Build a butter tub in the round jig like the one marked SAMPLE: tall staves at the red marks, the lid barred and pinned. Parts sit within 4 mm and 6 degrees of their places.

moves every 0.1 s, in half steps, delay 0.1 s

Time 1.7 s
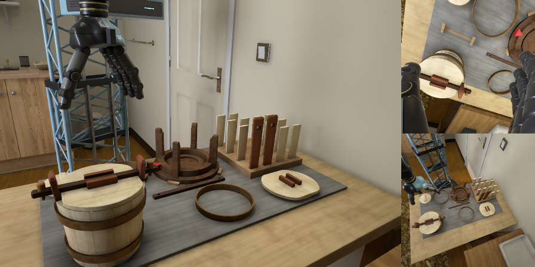C520 R443537421500600501564500577152t500408676i530590678m500590678r470590678e422360459

R491508505500502500500t500505500i500495500m500495500r500495500
R484514509500504500500t500508500i500492500m500492500r500492500
R480522510500506500500t500510500i500490500m500490500r500490500
R470532512500506500500t500510499i500490499m500490499r500490499
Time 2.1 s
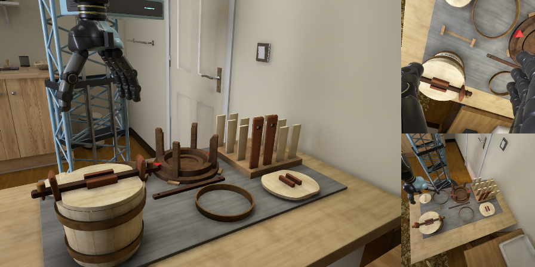C520 R441539422500600501565500576146t500414677i530583679m500583679r470583679e422361458

R463540517500508500500t500509499i500489499m500489499r500489499
R456548521500510500500t500507500i500489500m500489500r500489500
R453552524500510500500t500506500i500489500m500489500r500489500
R449554525500510500500t500506500i500489500m500489500r500489500
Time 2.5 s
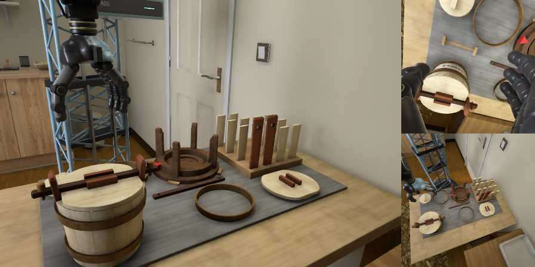C520 R433548426500600501570499572123t500424676i530570678m500570678r470570678e421366454

R451554524500512500500t500507500i500489500m500489500r500489500
R449554525500512500500t500508499i500489500m500489500r500489500
R449554527500512500500t500509499i500489500m500489500r500489500
R451554524498510501500t500510500i500488500m500488500r500488500
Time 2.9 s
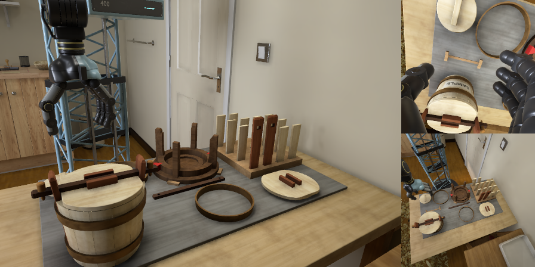C520 R423559431500600501575499566102t500432676i530557678m500557678r470557678e418374448

R451554524498510501500t500510500i500488500m500488500r500488500
R451554524500512500500t500510500i500488500m500488500r500488500
R449554525500512500500t500511500i500488500m500488500r500488500
R450554522500512500500t500510500i500488500m500488500r500488500
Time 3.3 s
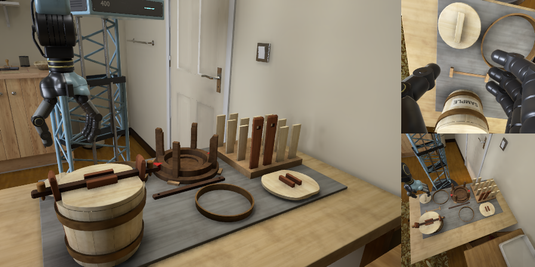C520 R413571436500600501581499559078t500442676i530543678m500543678r470543678e414384442

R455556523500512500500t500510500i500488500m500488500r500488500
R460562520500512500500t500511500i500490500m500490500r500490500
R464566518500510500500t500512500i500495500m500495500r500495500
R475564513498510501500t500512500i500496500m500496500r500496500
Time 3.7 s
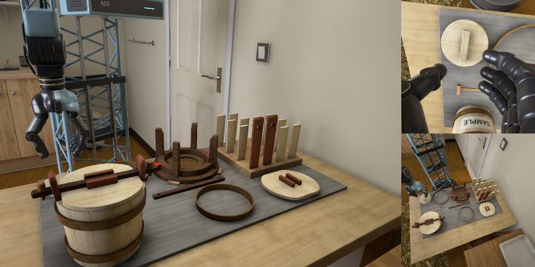C520 R404583440500600501585499552053t500454676i530530678m500530678r470530678e409396436

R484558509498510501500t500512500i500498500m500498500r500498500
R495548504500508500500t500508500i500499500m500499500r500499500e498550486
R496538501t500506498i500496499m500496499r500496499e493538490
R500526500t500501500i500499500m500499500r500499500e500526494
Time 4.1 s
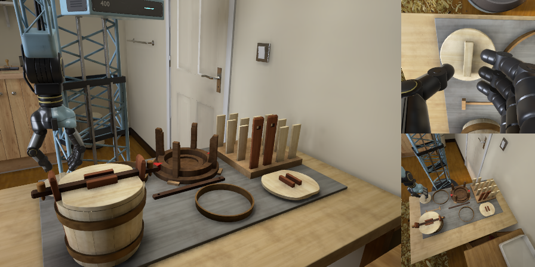C520 R401595442500600501589499547039t500465676i530528678m500528678r470528678e407409432

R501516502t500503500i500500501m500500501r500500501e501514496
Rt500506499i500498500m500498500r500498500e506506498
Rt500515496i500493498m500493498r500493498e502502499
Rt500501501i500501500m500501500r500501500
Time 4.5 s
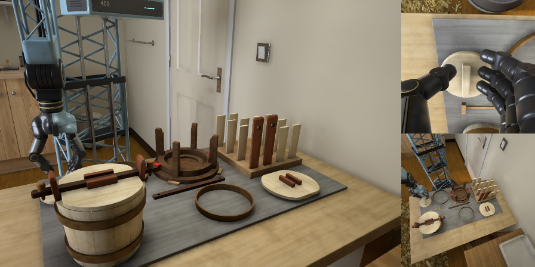C520 R401597442500600501588499547033t500470675i530526678m500526678r470526678e406413431

Rt500498501
R501500498t500495502
R506500490
R510500476
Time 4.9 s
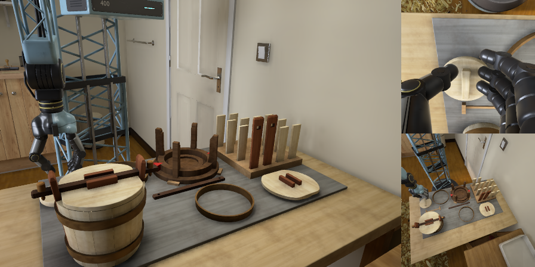C520 R401597442500600501588499547033t500471676i530527678m500527678r470527678e406413431

R519498457501498502500
R526498445
R525502449
R517508464
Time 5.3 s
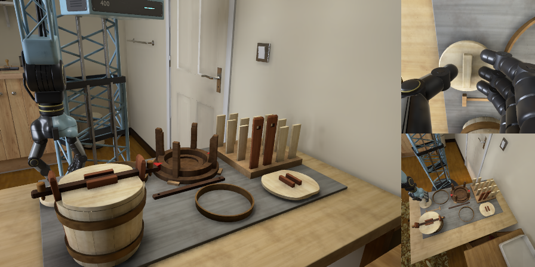C520 R405597433500600501588500547033t500471676i530527678m500527678r470527678e409412431

R508522483
R502534493498498501500
R501538502
R500528500
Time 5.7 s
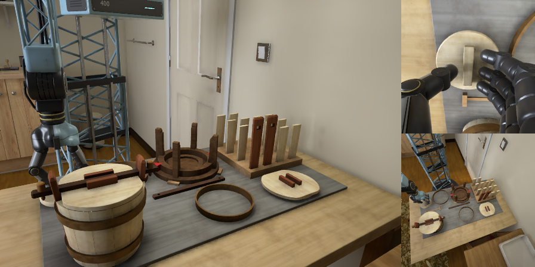C520 R407603430499600501588500548033t500471676i530527678m500527678r470527678e410417430

R498516501
hold
hold
Rt500503500i500496500m500497500r500497500
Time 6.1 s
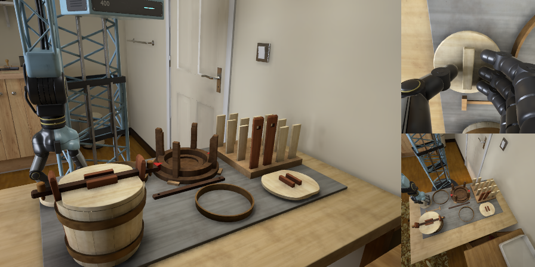C520 R407605430500600501588500548033t500471676i530527678m500527678r470527678e410420429

Rt500506500i500493500m500493500r500493500
Rt500510500i500490500m500490500r500490500
Rt500505500i500497500m500496500r500496500
Rt500510497i500495499m500495499r500496499
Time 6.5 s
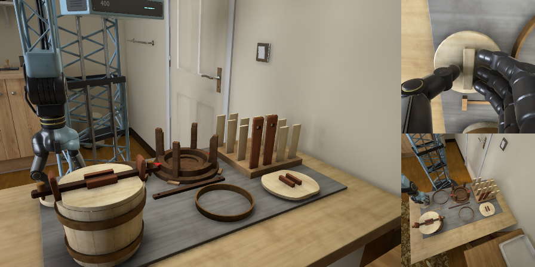C520 R407605429500600501588500548022t500476676i530521678m500521678r470521678e410420429

Rt500520493i500490497m500491497r500491497
R501506502t500526488i500486495m500486495r500487495
Rt500522490m500488496
R500498500t500522490i500488496m500488496r500488496
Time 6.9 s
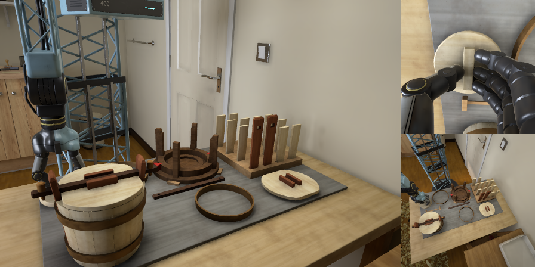C520 R407605429499600501588500548013t500482674i530518677m500518677r470518677e411420429

R500488500
R500474500
R500460500
R505454505
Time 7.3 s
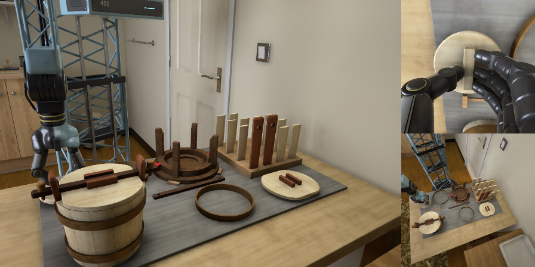C520 R407602429499600501588500548012t500482674i530518677m500518677r470518677e411418430

R517450510
R542452526
R569456539
R589458552e579460524
